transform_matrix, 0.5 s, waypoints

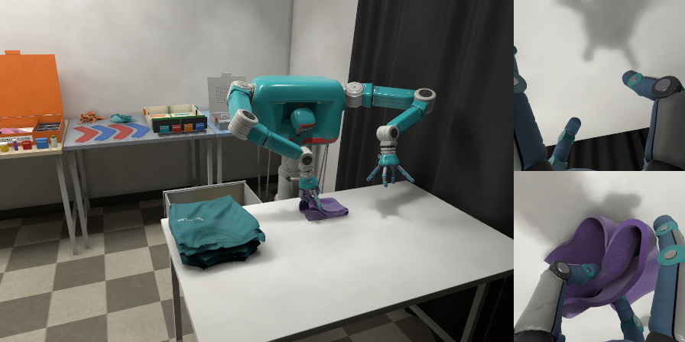R 355 6 866, -5 22 -97, -23 95 23, 7, tips 0 -8 120, 75 0 122, 0 12 120, -85 0 118. L 393 341 954, 30 6 -95, -64 75 -15, 69, tips 0 41 123, 96 0 108, 0 -41 123, -97 0 108. Base. Camera 1773 -472 1615, -91 15 -39, 15 99 3
right matrix: -0.972 -0.230 -0.055 0.355 -0.236 0.946 0.221 0.006 0.001 0.228 -0.974 0.866; gripper: 0.007; thumb: 0.000 -0.008 0.120; index: 0.075 0.000 0.122; middle: 0.000 0.012 0.120; ring: -0.085 0.000 0.118
left matrix: -0.707 -0.642 0.297 0.393 -0.657 0.752 0.061 0.341 -0.262 -0.152 -0.953 0.954; gripper: 0.069; thumb: 0.000 0.041 0.123; index: 0.096 0.000 0.108; middle: 0.000 -0.041 0.123; ring: -0.097 0.000 0.108
base: 0.000 0.000 0.000

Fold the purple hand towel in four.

right matrix: -0.972 -0.230 -0.055 0.357 -0.237 0.946 0.221 0.001 0.002 0.227 -0.974 0.847; gripper: 0.000; thumb: 0.000 0.007 0.109; middle: 0.000 -0.014 0.102
left matrix: -0.707 -0.642 0.297 0.393 -0.657 0.752 0.060 0.340 -0.262 -0.152 -0.953 0.954; ring: -0.096 0.000 0.108
